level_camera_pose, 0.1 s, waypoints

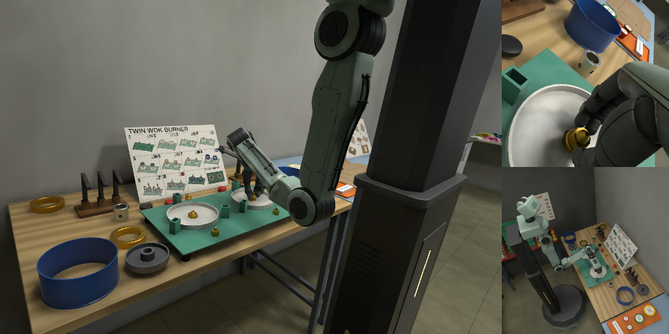R 54 435 1038, 1 100 0, 69 -1 73, 24, tips 13 34 148, 29 77 150, 10 76 149, -14 52 68. Base. Camera 503, 3 30 95, 99 -10 0
R513609510501600500569499573024t500500500i500500500m500500500r500500500 B500500500

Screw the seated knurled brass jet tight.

R513609509500600500568500573041t507490501i501508500m499511500r501497508
